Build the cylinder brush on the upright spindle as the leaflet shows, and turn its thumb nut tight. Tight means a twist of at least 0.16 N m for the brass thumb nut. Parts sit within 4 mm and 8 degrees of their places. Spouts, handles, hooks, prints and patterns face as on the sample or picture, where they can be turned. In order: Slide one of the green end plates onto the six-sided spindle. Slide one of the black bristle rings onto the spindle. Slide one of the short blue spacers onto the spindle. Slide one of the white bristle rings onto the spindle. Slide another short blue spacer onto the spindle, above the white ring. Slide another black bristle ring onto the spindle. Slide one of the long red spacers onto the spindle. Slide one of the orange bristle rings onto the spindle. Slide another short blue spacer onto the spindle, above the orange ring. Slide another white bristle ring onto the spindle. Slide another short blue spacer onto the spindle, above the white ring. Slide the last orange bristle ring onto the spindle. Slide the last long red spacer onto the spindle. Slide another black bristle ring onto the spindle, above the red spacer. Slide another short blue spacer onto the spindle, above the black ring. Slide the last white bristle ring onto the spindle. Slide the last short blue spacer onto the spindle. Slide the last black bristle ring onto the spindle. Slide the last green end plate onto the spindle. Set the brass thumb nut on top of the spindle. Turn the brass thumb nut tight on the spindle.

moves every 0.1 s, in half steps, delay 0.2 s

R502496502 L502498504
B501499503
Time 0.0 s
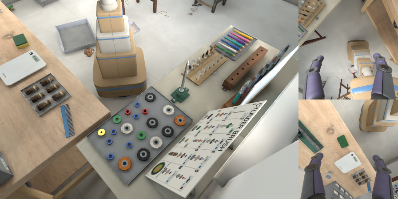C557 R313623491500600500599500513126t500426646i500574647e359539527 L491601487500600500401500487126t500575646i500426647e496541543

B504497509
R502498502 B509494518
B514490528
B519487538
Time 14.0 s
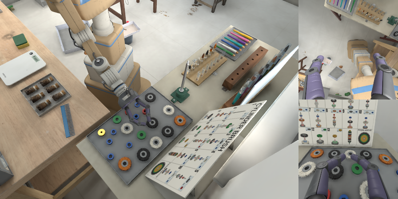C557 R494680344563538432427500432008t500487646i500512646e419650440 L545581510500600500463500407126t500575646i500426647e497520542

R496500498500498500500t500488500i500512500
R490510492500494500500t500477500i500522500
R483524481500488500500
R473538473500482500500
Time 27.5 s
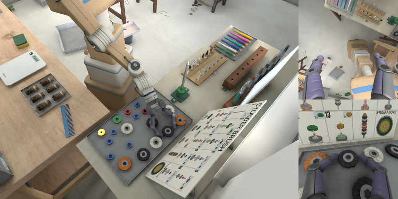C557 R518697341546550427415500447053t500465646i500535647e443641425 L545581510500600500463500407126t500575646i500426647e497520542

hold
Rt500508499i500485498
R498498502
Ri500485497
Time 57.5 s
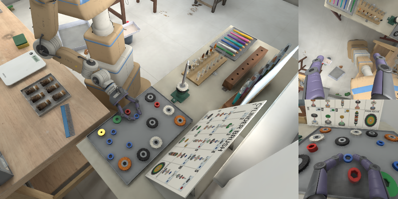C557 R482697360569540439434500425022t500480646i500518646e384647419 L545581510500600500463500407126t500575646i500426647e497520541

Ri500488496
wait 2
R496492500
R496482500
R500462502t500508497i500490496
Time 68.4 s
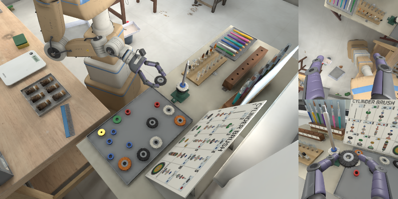C557 R511658386583541462458500409050t500467646i500534646e398649415 L545581510500600500463500407126t500575646i500426647e497520542

R550406502500484498500e570472421
R558426511500484500500
R569446521500484500500
R569476527502486500500
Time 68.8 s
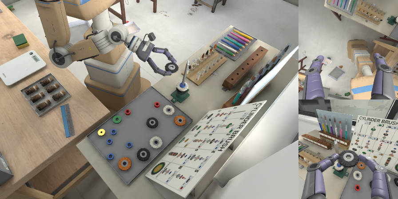C557 R521638385587540471468500405050t500467646i500534646e412644401 L545581510500600500463500407126t500575646i500426647e497520542

R557494529502488500500
R531500519
hold
R500498502
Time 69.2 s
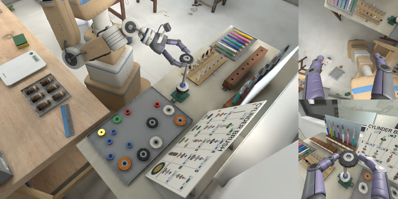C557 R534634390589541478476500403050t500467646i500534646e424642401 L545581510500600500463500407126t500575646i500426647e497520542

hold
hold
R500504504500504500500
R500514506500508500500
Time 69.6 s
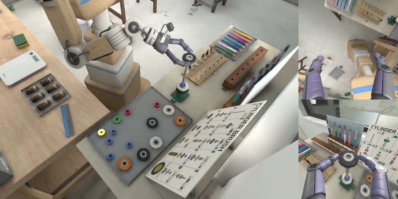C557 R535634390589541479477500403050t500467646i500534646e424642401 L545581510500600500463500407126t500575646i500426647e497520542

R498520506
R496522504498504500500
R496524502
R498526500e490500496
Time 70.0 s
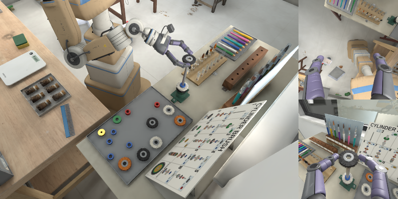C557 R535638391588541476473500404050t500467646i500534646e422643401 L545581510500600500463500407126t500575646i500426647e497520542

R498530500e490500496
R498540502
R498558504
R498574504
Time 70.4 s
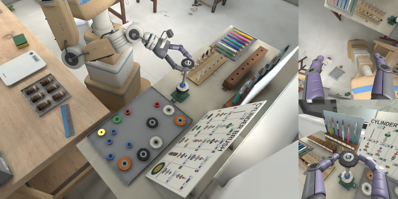C557 R535645391588541475473500404050t500467646i500534646e419643401 L545581510500600500463500407126t500575646i500426647e497520542

R498582502
R498586502
R498578502e497506512
R498568502
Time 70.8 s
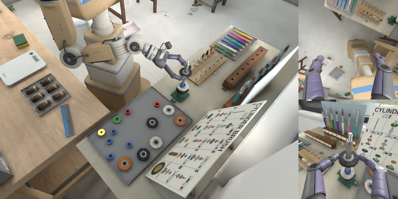C557 R535661391588541475473500404050t500467646i500534646e416645405 L545581510500600500463500407126t500575646i500426647e497520542

R498550500
R498532502t500507499i500489498
R498514502t500502500i500496500
Rt500499500i500501500
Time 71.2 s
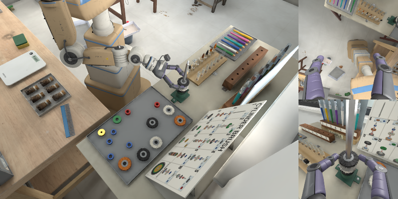C557 R535674391588541475473500404051t500467646i500534646e415646407 L545581510500600500463500407126t500575646i500426647e497520542

Rt500497500i500503500
Rt500495500i500505500
Rt500494500i500505500
Ri500503500
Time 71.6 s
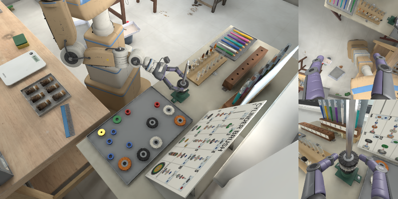C557 R535675391588541475473500404055t500465646i500537647e415646407 L545581510500600500463500407126t500575646i500426647e497520542

Rt500498500
hold
hold
R478492507
R455488512t500506500i500494500
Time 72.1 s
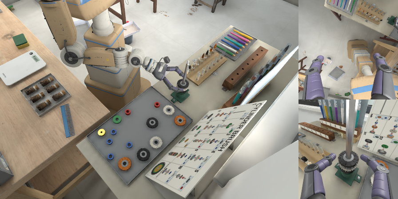C557 R535675391588541475473500404064t500460646i500540647e415646407 L545581510500600500463500407126t500575646i500426647e497520542

R432488507500504500500t500512500i500488500
R420496494500510500500t500512500i500488500
R423516468500516500500t500510500i500489500e442498501
R430536447500522498500t500503500i500494499e456498504
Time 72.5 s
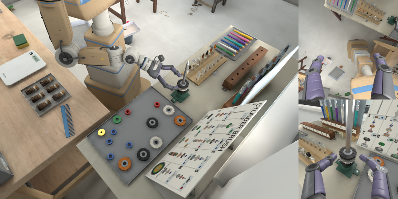C557 R525674392587541473471500404049t500468646i500533647e404647407 L545581510500600500463500407126t500575646i500426647e497520542

R441554439500524498500t500503500i500496500e471500511
R448562446498522500500t500503500i500495499e483502515
R458554458498518500500t500501500i500500501
R469542471500514500500t500503499i500495499
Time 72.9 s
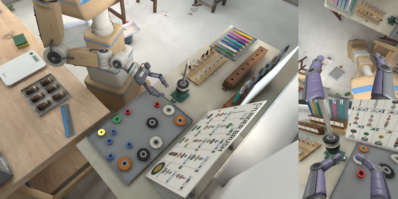C557 R511683381583541461457501410034t500474646i500525646e396647409 L545581510500600500463500407126t500575646i500426647e497520542

R483522485t500499500i500501500
Rt500500501
Rt500499501
hold
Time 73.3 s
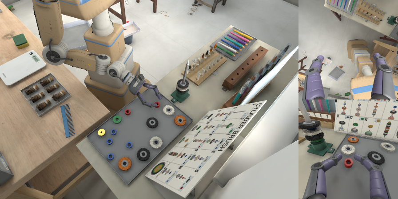C557 R506691375579541455450500413030t500476646i500523646e395647410 L545581510500600500463500407126t500575646i500426647e497520542

hold
hold
R500508504
R498520504
R498524502
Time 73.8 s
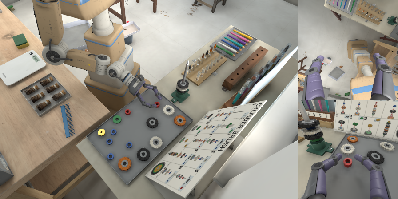C557 R506691375579541455450500413032t500475646i500524646e396647410 L545581510500600500463500407126t500575646i500426647e497520542

R498520502
R498510502
R498502502
hold
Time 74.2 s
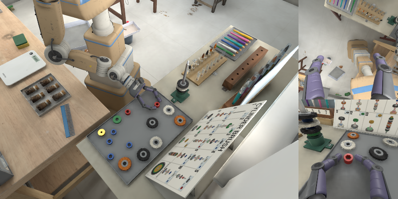C557 R506696375579541455450500413032t500475646i500524646e397648412 L545581510500600500463500407126t500575646i500426647e497520542

Rt500506499i500496500
hold
Rt500506500i500496500
Rt500504500i500496500
Rt500501500i500498500
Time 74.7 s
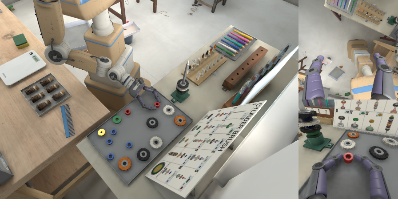C557 R505696375579541455450500413024t500480646i500521646e397648412 L545581510500600500463500407126t500575646i500426647e497520542

Rt500503498i500493498
Rt500506497i500488496
Rt500508497i500487495
Rt500509497
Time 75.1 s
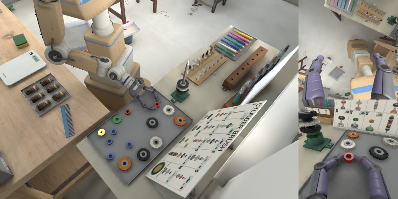C557 R505696375579541455450500413022t500481646i500520646e397648412 L545581510500600500463500407126t500575646i500426647e497520542

Ri500488496
hold
hold
R500490502
R500480502
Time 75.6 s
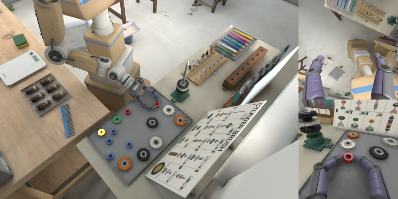C557 R505696375579541455450500413021t500482645i500519646e397648412 L545581510500600500463500407126t500575646i500426647e497520542

R500464502
R500448502
R508428504498496500500
R520410509498490500500e496488464
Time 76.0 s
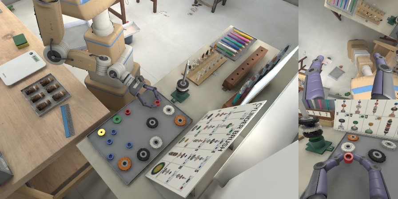C557 R506690375579541455450500413021t500482645i500519646e395647411 L545581510500600500463500407126t500575646i500426647e497520542

R528400511500486500500e502484454
R531394513500484500500e510482450
R531394513500484500500e516480451
R531396513500484500500
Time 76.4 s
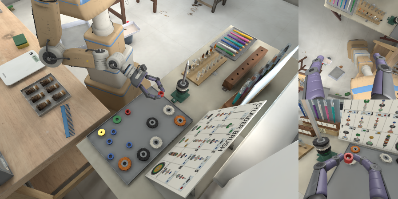C557 R511670377583541462458500409021t500482645i500519646e395644403 L545581510500600500463500407126t500575646i500426647e497520541

R531394513500484498500
R533396516500482498500
R535398518500482500500
R539402520500484500500
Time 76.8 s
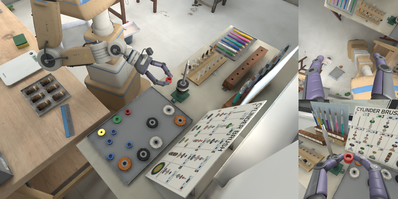C557 R518649380587540471468500405021t500482645i500519646e401639393 L545581510500600500463500407126t500575646i500426647e497520542

R549426528500484500500
R558448541500484500500e583476482
R556476545502486502500
R546494540500490500500
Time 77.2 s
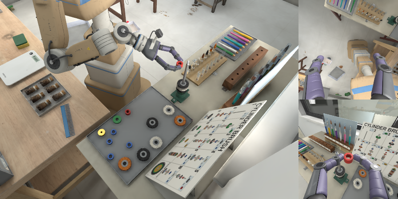C557 R528634385589540480479499402021t500482645i500519646e415634385 L545581510500600500463500407126t500575646i500426647e497520542

R527502527500494500500
R510500510
R500496502
hold
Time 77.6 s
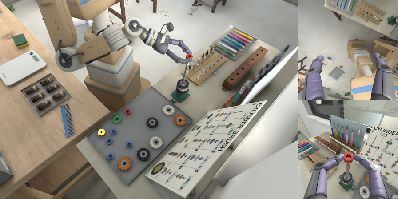C557 R535634391590541485483500401021t500482645i500519646e422634387 L545581510500600500463500407126t500575646i500426647e497520542

R498498502
R498508504
R498520504
R498524504
R498526504
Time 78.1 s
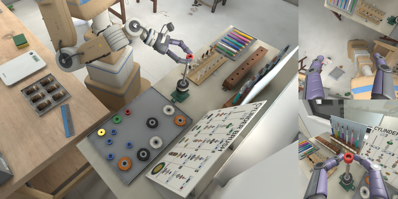C557 R535635391590541485483500401021t500482645i500519646e421635388 L545581510500600500463500407126t500575646i500426647e497520542

R498526502
R498528502
R498544502
R498562502
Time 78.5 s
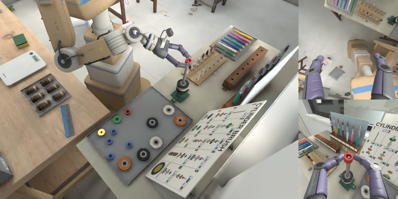C557 R535641391590541485483500401021t500482645i500519646e418636389 L545581510500600500463500407126t500575646i500426647e497520542

R498580502e483516519
R498588504e487516521
R498586502e493516524
R498580502e497514524
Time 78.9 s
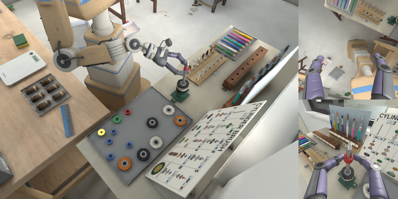C557 R535655391590541485484500401021t500482645i500519646e415640393 L545581510500600500463500407126t500575646i500426647e497520542

R498556502
R498536502t500506498i500491498
R498514502t500502499i500497499
Rt500499500i500501500
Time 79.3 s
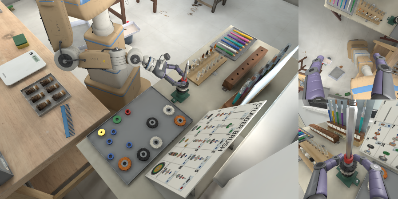C557 R535670391590541485484500401021t500482645i500519646e414642397 L545581510500600500463500407126t500575646i500426647e497520542

Rt500497500i500503500
Rt500496500i500503500
Rt500497500
Rt500497500
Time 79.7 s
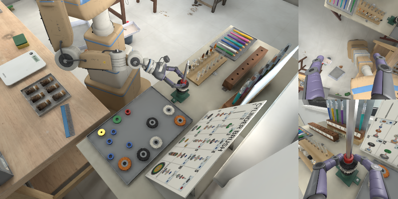C557 R535672391590541485483500401027t500479646i500522646e414642397 L545581510500600500463500407126t500575646i500426647e497520542

Ri500501500
Ri500501500
Rt500499500i500501500
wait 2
R478494507t500488500i500512500
R453490510t500487500i500514500
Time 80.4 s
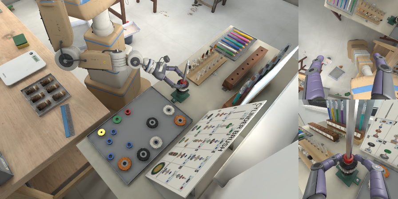C557 R535672391590541485483500401032t500475646i500524646e414642397 L545581510500600500463500407126t500575646i500426647e497520542

R431486513
R424488508
R441498481500500502500i500502500
R470510449502500504500e480474461
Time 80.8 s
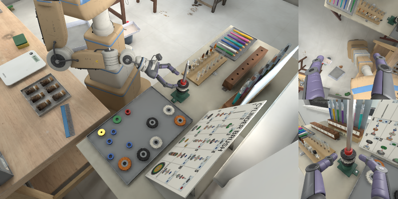C557 R523670392590541485483500401057t500463646i500537646e402642396 L545581510500600500463500407126t500575646i500426647e497520542

R504522422502500506500
R526530411502500506500
R534538411502500506500
R536546414500500506500
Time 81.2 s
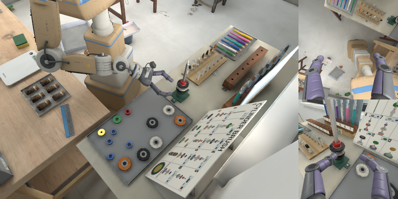C557 R522675378588544485483500401058t500463646i500537646e403637389 L545581510500600500463500407126t500575646i500426647e497520542

R532550417500500508500
R532550421500500508500
R525544435
R516532455500502504500
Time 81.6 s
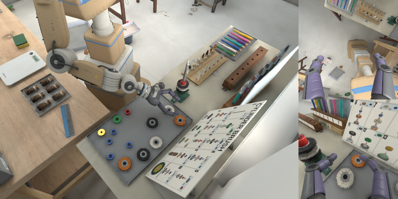C557 R529686360586548486484500401058t500463646i500537647e417634386 L545581510500600500463500407126t500575646i500426647e497520542

R507516476
hold
hold
hold
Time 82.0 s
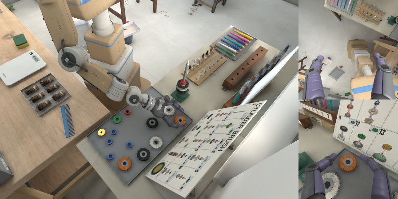C557 R532691354586550485483500401058t500463646i500537647e425633386 L545581510500600500463500407126t500575646i500426647e497520542

R496512502
R496526502
R496526502
R498520504
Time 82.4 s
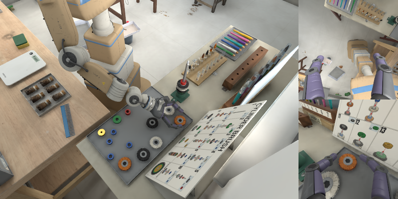C557 R531693354585550485483500401058t500463646i500537647e426633387 L545581510500600500463500407126t500575646i500426647e497520542

R498510504500500502500
hold
hold
Rt500505500i500495500
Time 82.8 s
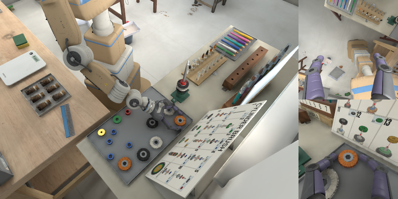C557 R531697354585550485483500401058t500462646i500537646e428633388 L545581510500600500463500407126t500575646i500426647e497520542

hold
Ri500495500
Rt500500501i500499500
Rt500503500i500495499
Rt500507499i500489498
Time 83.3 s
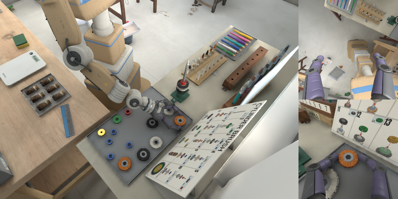C557 R531697354585550485483500401053t500465646i500535647e428633388 L545581510500600500463500407126t500575646i500426647e497520542

Rt500510498i500486497
Ri500488498
Rt500511498i500487498
hold
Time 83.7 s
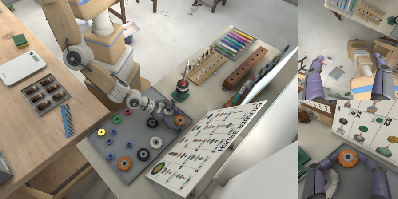C557 R531697354585550485483500401050t500466646i500532646e428633388 L545581510500600500463500407126t500575646i500426647e497520542

hold
R498490502t500510498
R498482502500500500500
R500464502
R500446504
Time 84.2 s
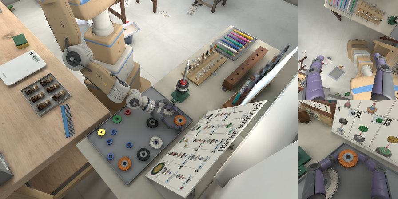C557 R531696354585551485483500401049t500466646i500532646e428633388 L545581510500600500463500407126t500575646i500426647e497520542

R499426512e465494478
R499410520500502498500e461490476
R501402526500504500500e467488478
R503396530500504500500e477486481
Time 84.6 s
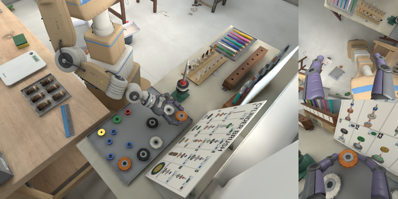C557 R531682355585550485482500402049t500466646i500532646e420632384 L545581510500600500463500407126t500575646i500426647e497520542

R503394532e487484481
R503394530500502498500e497482482
R503394530500504498500e505480482
R503398532500504500500
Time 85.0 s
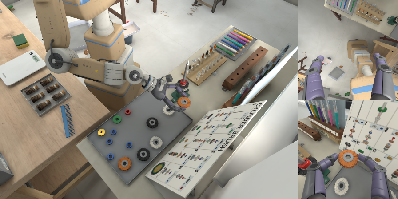C557 R532661361585550482480500402049t500466646i500532646e416629380 L545581510500600500463500407126t500575646i500426647e497520542

R502398534
R502402538500502500500
R506416552500504500500e549502514
R507440570e560528543
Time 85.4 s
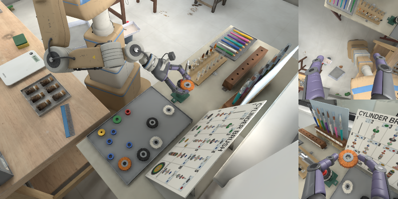C557 R533641367584550480477500403049t500466646i500532646e419625377 L545581510500600500463500407126t500575646i500426647e497520542

R508466582500502500500e557544565
R508486586e547546572
R507500574e529540565
R503506560e516530553
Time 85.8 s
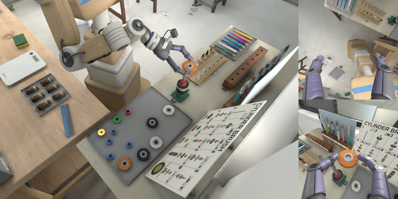C557 R534633383584550478475500403049t500466646i500532646e430632388 L545581510500600500463500407126t500575646i500426647e497520542

R500502536500502500500
hold
hold
hold
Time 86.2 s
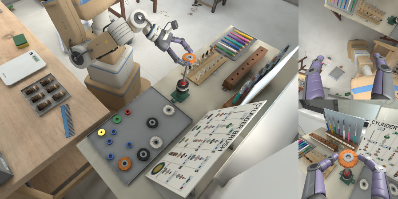C557 R535634391584550478474500403049t500466646i500532646e431637395 L545581510500600500463500407126t500575646i500426647e497520542

R498506502500496500500
R498516502500492500500
R498520502
R498522500
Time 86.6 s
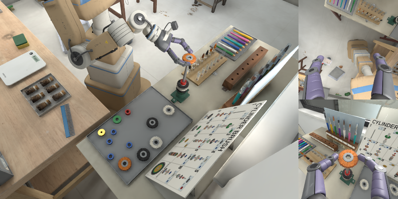C557 R535636391584550480477500403049t500466646i500532646e430637394 L545581510500600500463500407126t500575646i500426647e497520542

R498524502
R498526502
R498536502
R498550502
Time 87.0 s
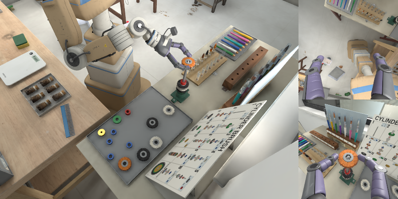C557 R535642391584550481478500403049t500466646i500532646e426638393 L545581510500600500463500407126t500575646i500426647e497520542

R498568502
R498578502e474508503
R498582502e480508505
R498576502
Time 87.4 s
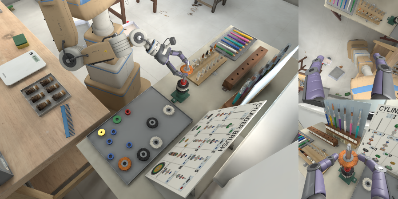C557 R535655391584551481478500402049t500466646i500532646e420639394 L545581510500600500463500407126t500575646i500426647e497520542

R498554502
R498532502t500508498i500490498
R498512502t500503500i500497500
Rt500499500i500501500
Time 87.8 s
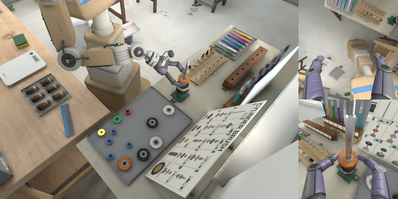C557 R535668390584550481478500402049t500466646i500533646e418641396 L545581510500600500463500407126t500575646i500426647e497520542

Rt500497500i500503500
Rt500495500i500505500
Rt500493500i500506500
Rt500496500
